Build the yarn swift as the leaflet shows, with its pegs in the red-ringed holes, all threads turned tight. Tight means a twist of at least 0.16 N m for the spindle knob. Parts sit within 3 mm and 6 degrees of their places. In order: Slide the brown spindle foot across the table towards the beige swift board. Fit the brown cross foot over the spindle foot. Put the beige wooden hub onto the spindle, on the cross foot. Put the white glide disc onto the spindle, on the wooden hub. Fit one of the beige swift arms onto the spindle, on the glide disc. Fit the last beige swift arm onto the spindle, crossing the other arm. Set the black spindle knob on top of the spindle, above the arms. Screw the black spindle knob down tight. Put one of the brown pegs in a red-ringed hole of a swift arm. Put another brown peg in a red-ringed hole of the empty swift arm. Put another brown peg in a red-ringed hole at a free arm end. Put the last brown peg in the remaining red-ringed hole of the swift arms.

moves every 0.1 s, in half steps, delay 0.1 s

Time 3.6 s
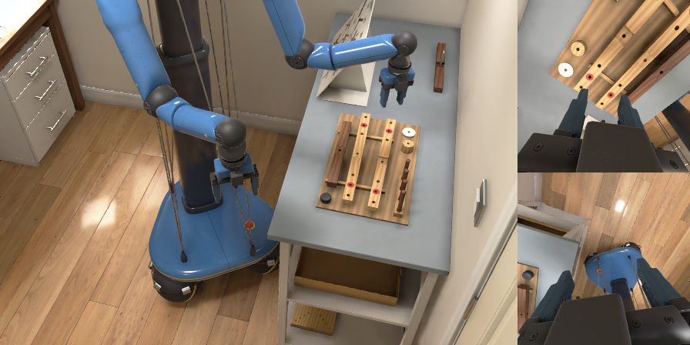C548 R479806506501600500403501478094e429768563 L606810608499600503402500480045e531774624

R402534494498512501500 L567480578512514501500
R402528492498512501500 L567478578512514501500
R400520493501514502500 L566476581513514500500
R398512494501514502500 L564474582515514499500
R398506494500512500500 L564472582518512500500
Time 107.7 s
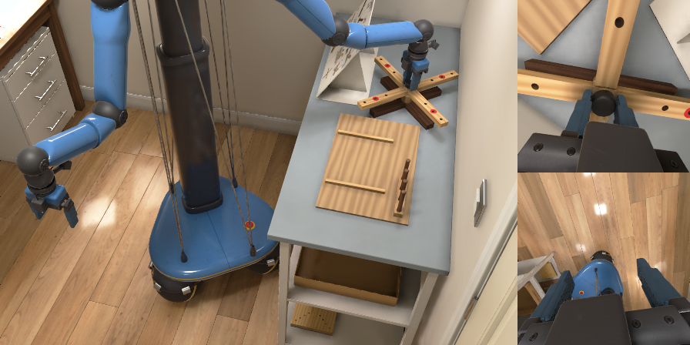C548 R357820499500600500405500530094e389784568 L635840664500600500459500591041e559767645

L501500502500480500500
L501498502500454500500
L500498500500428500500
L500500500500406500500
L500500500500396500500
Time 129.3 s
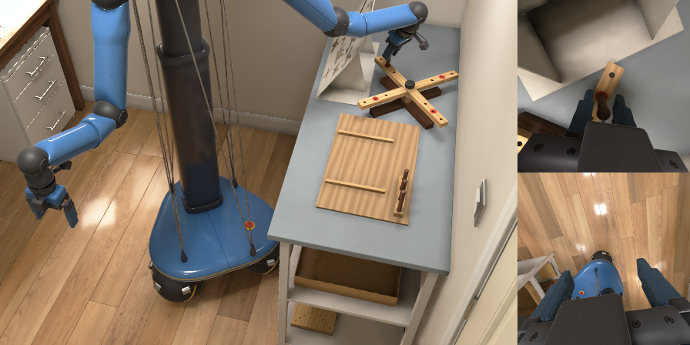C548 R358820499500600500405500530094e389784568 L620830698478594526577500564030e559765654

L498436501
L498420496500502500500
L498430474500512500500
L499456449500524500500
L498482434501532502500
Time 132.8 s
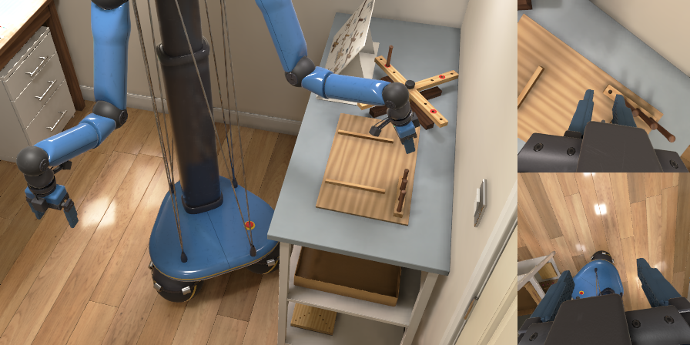C548 R358820499500600500405500530094e389784568 L614824568534594505513501401030e530781611

L496508435499530498500
L496518457499520498500
L498526479498510501500
L499518494
hold
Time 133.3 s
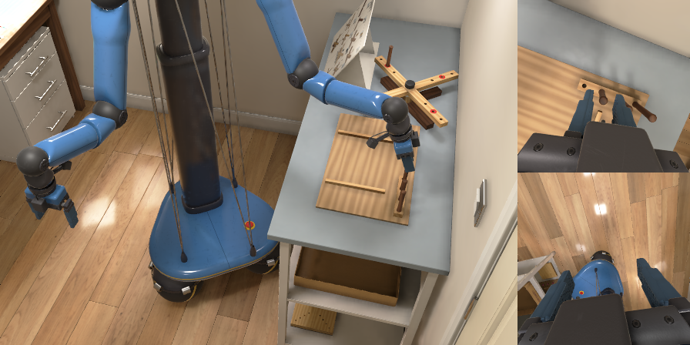C548 R357820498500600500405500530094e389784568 L613829553534594497490500400030e532779606

hold
hold
hold
L500500500
L500508500
L500522500
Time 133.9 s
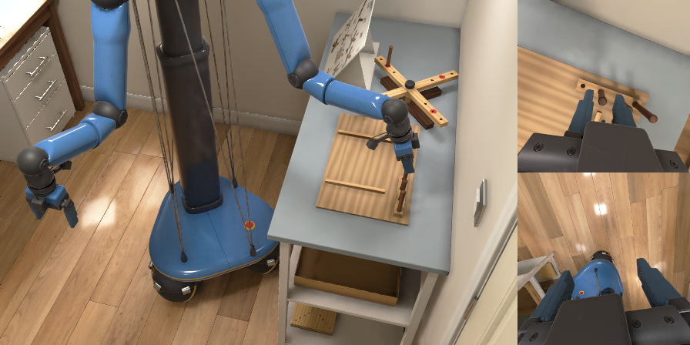C548 R357820499500600500405500530094e389784568 L613829553534594497490500400030e532779607

L498540501
L498554501
L500552500
L500538500
L500522500
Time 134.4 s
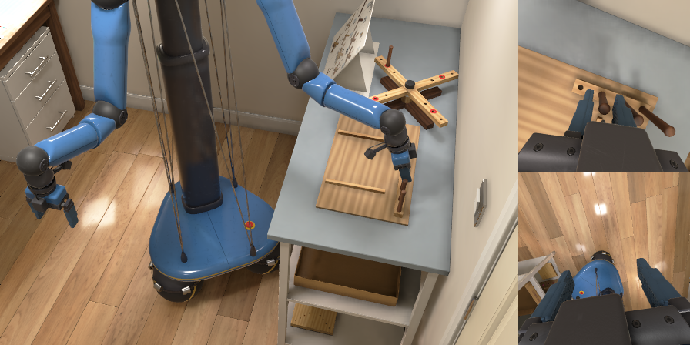C548 R357820499500600500405500530094e389784568 L613841553534594497490500400030e532779606

L498508501
hold
hold
L500500500500502500470
hold
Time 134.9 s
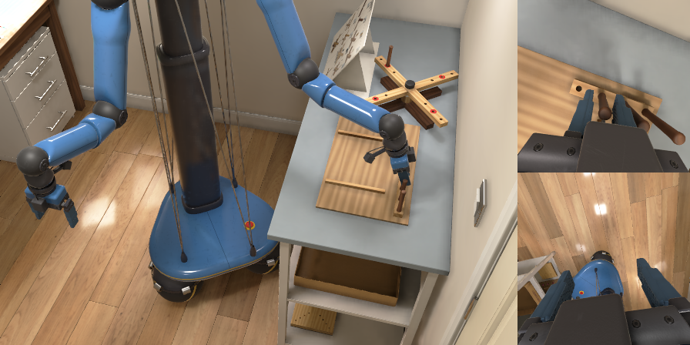C548 R357820499500600500405500530094e389784568 L613844553534594497490500400030e532779606

hold
hold
hold
hold
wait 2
L500482500
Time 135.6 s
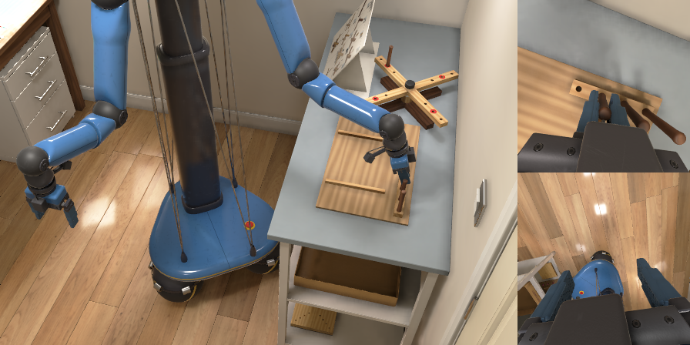C548 R357820499500600500405500530094e389784568 L613844553534594496490500401017e532779606

L499466503500498500500
L498462519500494500500
L496464540500490500500
L494468568500484500500
L492476594502478499500
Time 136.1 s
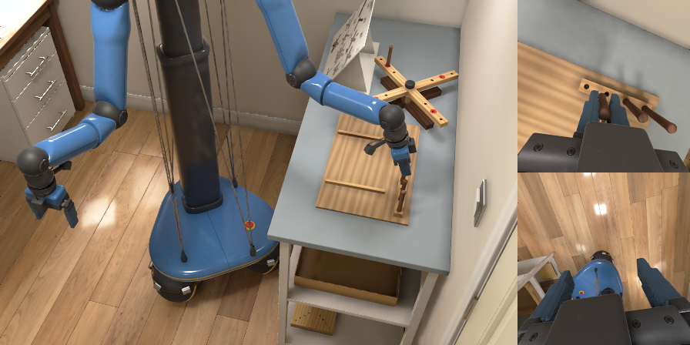C548 R358820498500600500405500530094e389784568 L612836557534594497494500400017e530781609

L490480604502476499500
L490480604500476500500
L489480602501476502500
L491480601503476501500
L491480601502476499500
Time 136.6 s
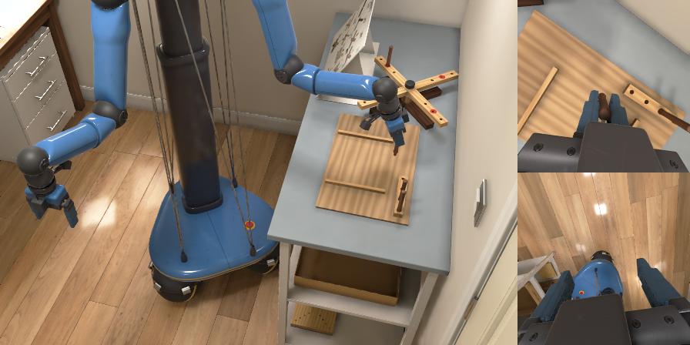C548 R357820499500600500405500530094e389784568 L610830585534594505515500401017e521786621

L489480602500476500500
L489480605500474500500
L490480604502474499500
L489480602503476501500
L489480602501476502500
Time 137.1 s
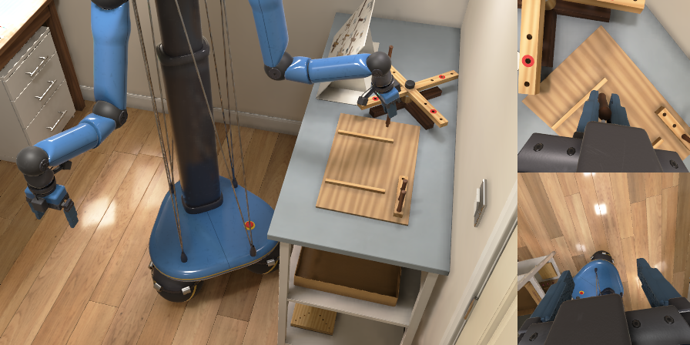C548 R357820499500600500405500530094e389784568 L607824613532594513538499408017e514787628

L489480602500476500500
L491480601502476499500
L491482597503476501500
L492486585501480502500
L494500559500486500500
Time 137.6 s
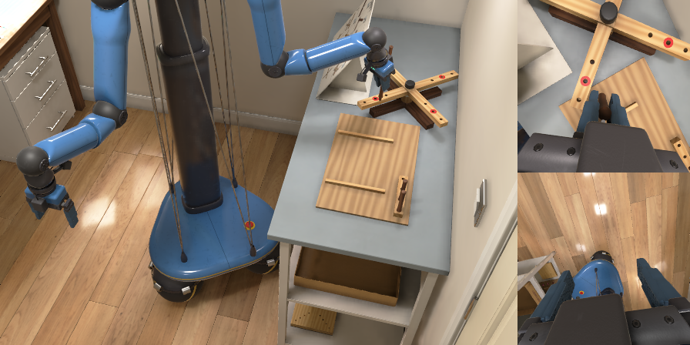C548 R357820499500600500405500530094e389784568 L604819641528594520558500419017e512788632

L499512532502492499500
L499512512
hold
hold
hold
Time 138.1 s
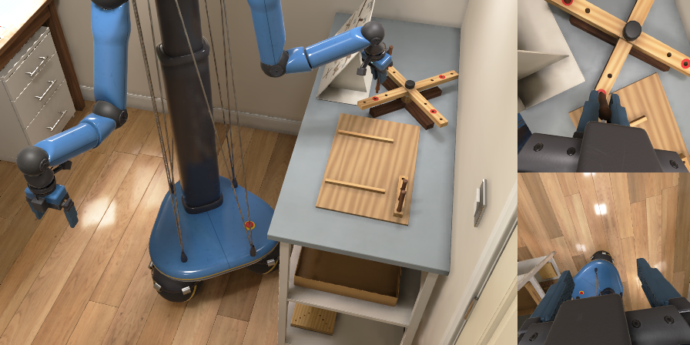C548 R358820499500600500405500530094e389784568 L603820650526594522564500423017e511788633

L500510500
L497522499
L497526499
L499524498
L500522500
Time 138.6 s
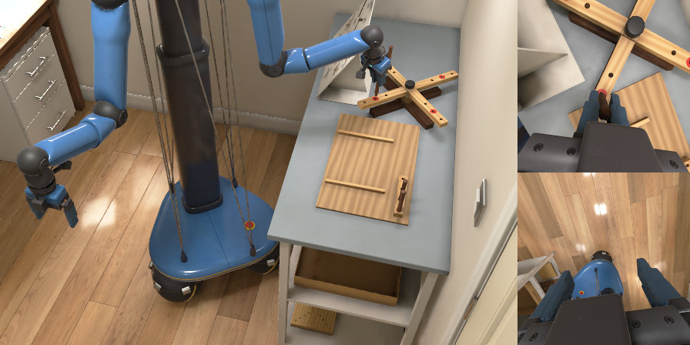C548 R358820499500600500405500530094e389784568 L603824650526594522564500423017e510788632

L500520500
hold
L500502500
L500500500
hold
L500500500
L500508500
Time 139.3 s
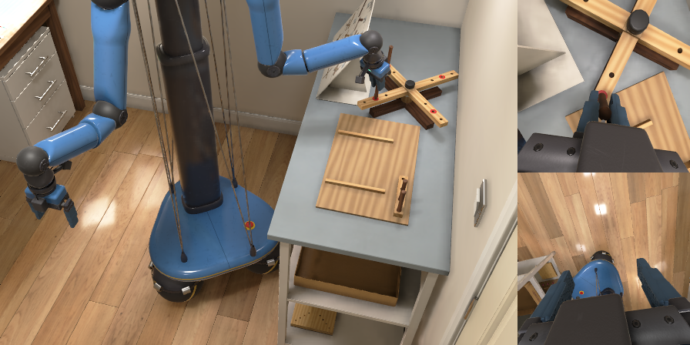C548 R357820499500600500405500530094e389784568 L603828649527594522564500423017e509788632

L500514500
L500512500
L500506500500500500513
hold
hold
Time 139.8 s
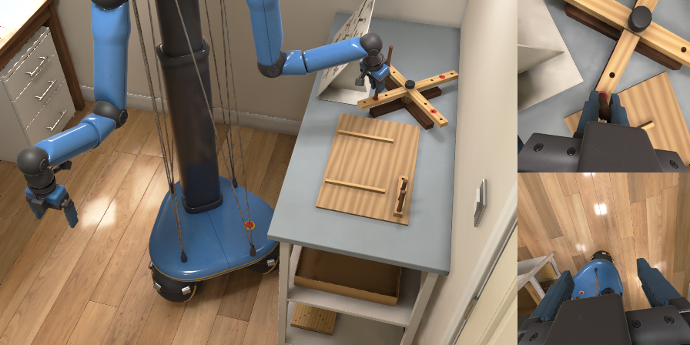C548 R358820499500600500405500530094e389784568 L603830649526594522564500423017e509788632

hold
hold
hold
L500498500
L500482500
L500460500
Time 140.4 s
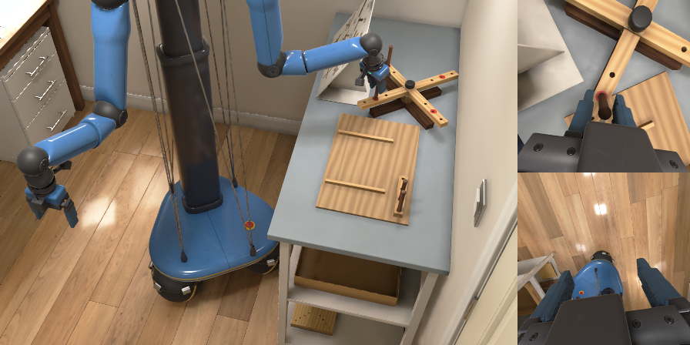C548 R358820499500600500405500530094e389784568 L603830649526594522564500423030e509788632

L501434502
L501416497
L503412483500504500500
L503424462500510500500
L506460432501518502500
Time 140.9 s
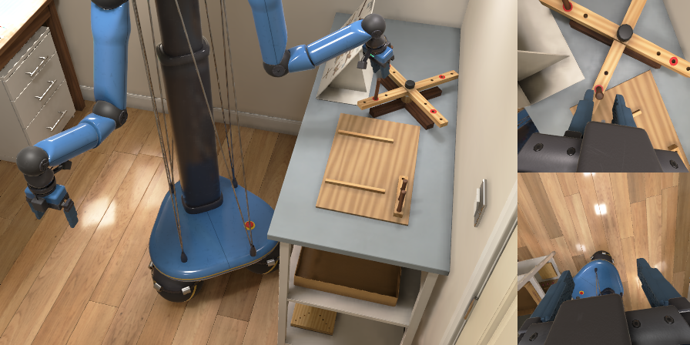C548 R357820499500600500405500530094e389784568 L603810647528594521562500421030e514788632

L509496403501524502500
L511512393500528500500
L508514393498528501500
L509514394498528501500
L509516394497528499500
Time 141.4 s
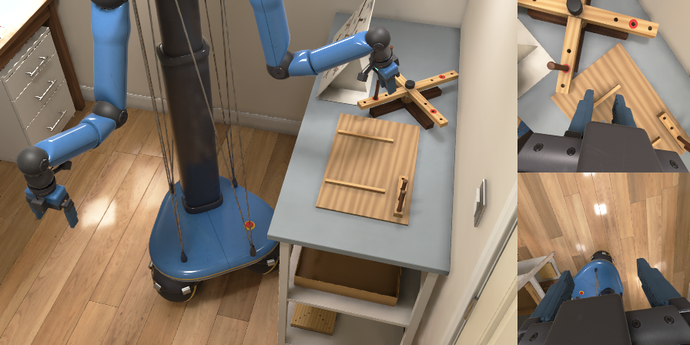C548 R357820498500600500405500530094e389784568 L605809620531594515541501409030e516787629

L508516393497528499500
L508514393500528500500
L508514393500528500500
L508514393498528501500
L508514393498528501500
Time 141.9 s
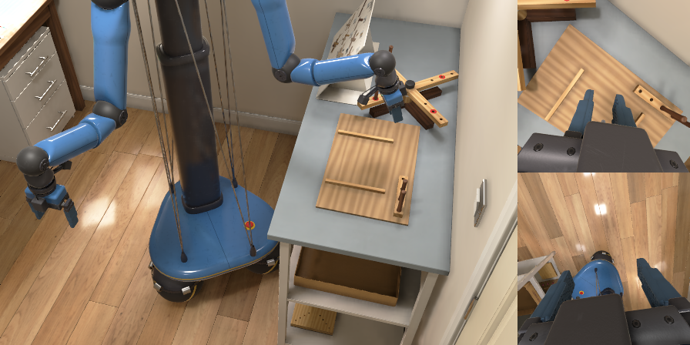C548 R357820499500600500405500530094e389784568 L607813590534594506516501401030e521786623

L508514393497528499500
L506514393497528499500
L506514393498528501500
L508514393500528500500
L507516395499528498500
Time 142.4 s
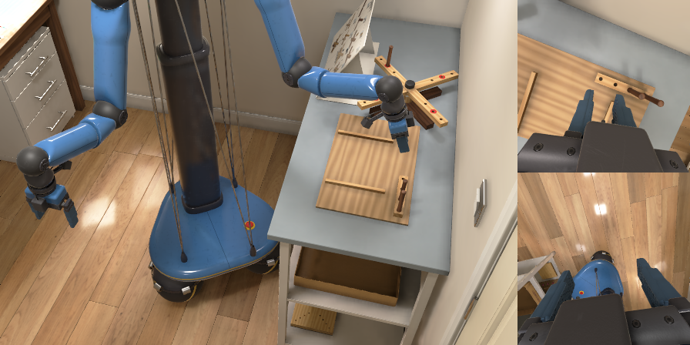C548 R357820499500600500405500530094e389784568 L609817560534594497489501401030e528782612

L506534411497524499500
L505550435498518501500
L502550465498510501500
L501538488
L500520500
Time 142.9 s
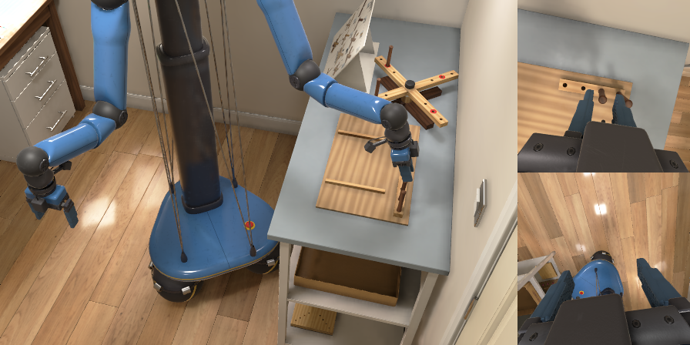C548 R358820498500600500405500530094e389784568 L610828542533594491473500404030e533778602

L500506500
hold
hold
L498516501
L498532501
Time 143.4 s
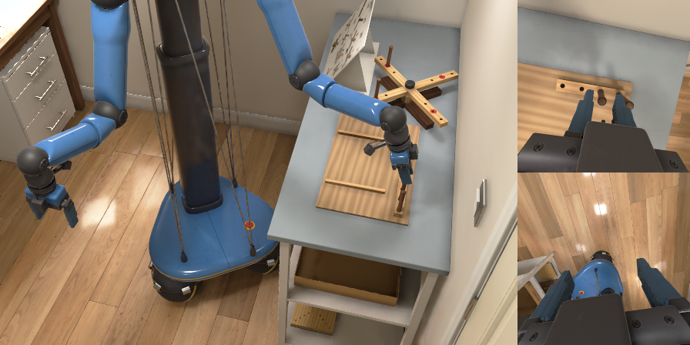C548 R357820499500600500405500530094e389784568 L610830542533594491473500404030e533778602

L499548503
L501556502
L500546500
L500530500
L500514500
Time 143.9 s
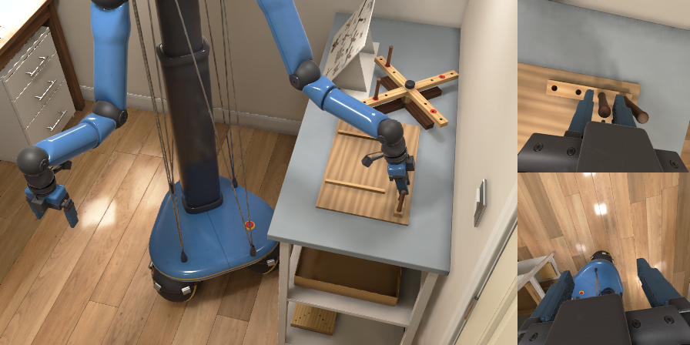C548 R358820499500600500405500530094e389784568 L610843542533594491473500404030e533778602

L500502500
hold
L498500501500500500470
hold
hold
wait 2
